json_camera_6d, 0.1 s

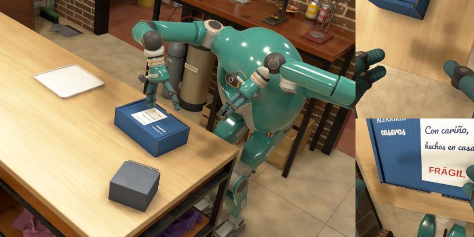R -51 -48 1524, 16 95 25, -68 -8 73, 122, tips 0 -70 146, 12 69 147, -12 69 147. L 172 -18 1461, -62 69 36, 39 -13 91, 70, tips 0 44 144, 12 -43 145, -12 -43 145. Base. Camera 1716, 15 -83 -54
{"right": {"position": [-0.051, -0.048, 1.524], "rotation": [-0.715, 0.289, -0.636, -0.680, -0.079, 0.729], "gripper": 0.122, "thumb": [0.000, -0.070, 0.146], "index": [0.012, 0.069, 0.147], "middle": [-0.012, 0.069, 0.147]}, "left": {"position": [0.172, -0.018, 1.461], "rotation": [-0.680, -0.708, 0.190, 0.387, -0.126, 0.913], "gripper": 0.070, "thumb": [0.000, 0.044, 0.144], "index": [0.012, -0.043, 0.145], "middle": [-0.012, -0.043, 0.145]}, "base": [0.000, 0.000, 0.000]}

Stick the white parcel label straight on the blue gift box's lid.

{"right": {"position": [-0.051, -0.039, 1.528], "rotation": [-0.715, 0.290, -0.636, -0.680, -0.080, 0.729], "gripper": 0.122, "thumb": [0.000, -0.070, 0.146], "index": [0.012, 0.069, 0.147], "middle": [-0.012, 0.068, 0.147]}, "left": {"position": [0.172, -0.018, 1.461], "rotation": [-0.680, -0.708, 0.190, 0.387, -0.126, 0.913], "gripper": 0.070, "thumb": [0.000, 0.043, 0.143], "index": [0.012, -0.043, 0.145], "middle": [-0.012, -0.043, 0.145]}, "base": [0.000, 0.000, 0.000]}
